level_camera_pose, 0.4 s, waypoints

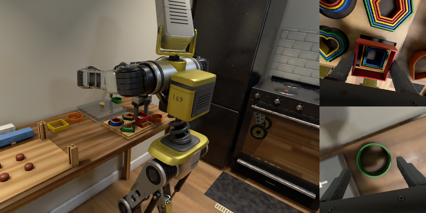R -244 529 1383, -18 97 19, 72 0 69, 88. L -54 519 1067, 0 100 0, 62 0 78, 66. Base. Camera 588, 4 39 92, 100 -10 0
R439632596482597519572500569088 L486630517500600500562500578066 B500500500

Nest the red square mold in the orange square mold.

R438633598481596519571500570088 L489630517500600500563500578062
